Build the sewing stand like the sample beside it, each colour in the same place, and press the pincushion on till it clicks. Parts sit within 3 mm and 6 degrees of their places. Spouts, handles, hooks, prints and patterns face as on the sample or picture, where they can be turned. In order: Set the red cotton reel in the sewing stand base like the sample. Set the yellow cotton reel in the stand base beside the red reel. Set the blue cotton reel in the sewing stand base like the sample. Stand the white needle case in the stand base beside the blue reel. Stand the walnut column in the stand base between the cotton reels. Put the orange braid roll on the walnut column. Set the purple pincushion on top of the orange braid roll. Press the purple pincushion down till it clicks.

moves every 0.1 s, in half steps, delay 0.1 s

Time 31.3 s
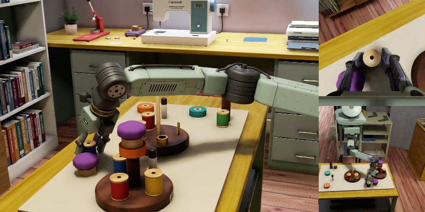C520 R449619513465587536573501568044e554580524

hold
R500498500
R502484499
R505466496
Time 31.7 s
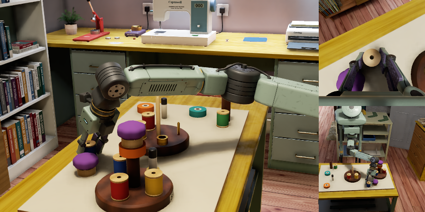C520 R450619513465587536573501568040e554579524

R517454489500498500500
R534450477500494500500e515466520
R558452467502490499500
R575456460499488498500
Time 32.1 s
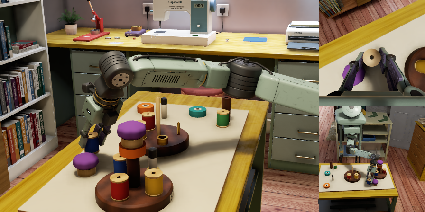C520 R455610509464586535571501570040e557573529

R589464465499484498500
R598470475499480498500e548480569
R605478491499478498500e557484576
R605484508499478498500e565492579
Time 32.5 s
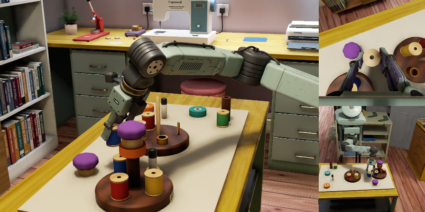C520 R473602503459586531562501579040e567569543

R606490525499476498500e576502585
R602494538499476498500e582510583
R592496550498478496500e586516577
R587498564500478496500e593520574
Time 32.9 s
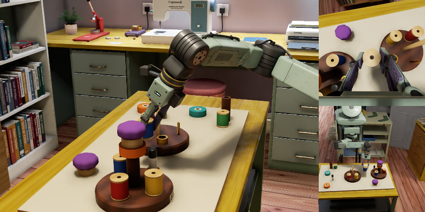C520 R495600508455586523548501588040e584571560

R574494575499478498500e595526567
R560494581499480498500e594530559
R543494582499484498500e579528543
R530496577499488498500e565524531
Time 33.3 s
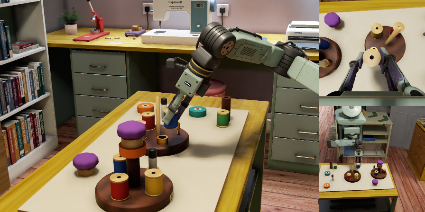C520 R509599523453587516534501594040e603577572

R518496564500492500500
R513498551502494499500
R508502536
R505508522
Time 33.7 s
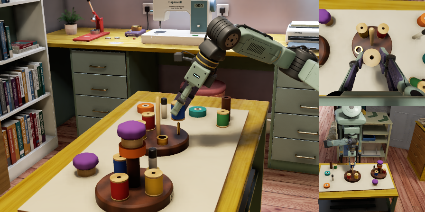C520 R513598536452587514528501596040e611580576

R500510511
R500510504
hold
hold
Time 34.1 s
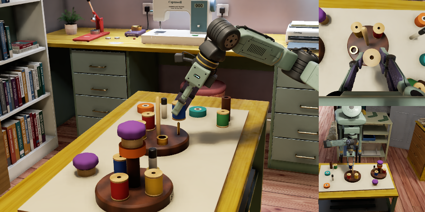C520 R513600538452587514528500596040e612582576

R500502500
hold
R500500500
hold
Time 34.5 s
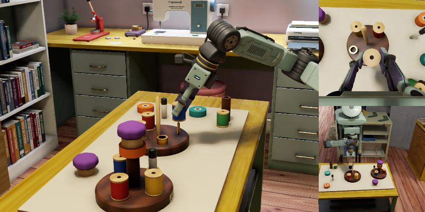C520 R513601538452587514529500596040e612582576

hold
hold
R500502500498498501500
R498508501
R498512501
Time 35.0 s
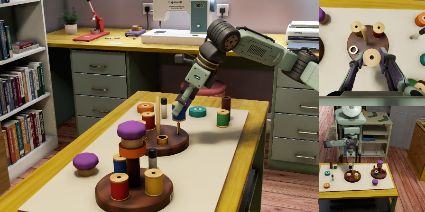C520 R513601538452587513528501596040e612583576

R498512501
R500512500
R500512500
R500512500
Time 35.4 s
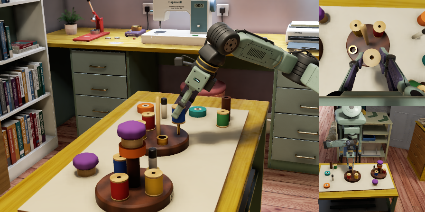C520 R513603538452587513528501596040e612584577

R500512500
R500512500
R500512500
R500512500
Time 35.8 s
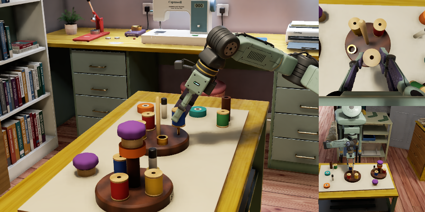C520 R513606538452587513528501596040e612586577

R500512500
R500512500
R500512500
R500512500
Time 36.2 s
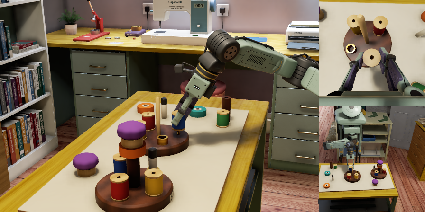C520 R512608538452587513528501596040e613587577

R500512500e508502503
R500512500
R500510500
R500510500
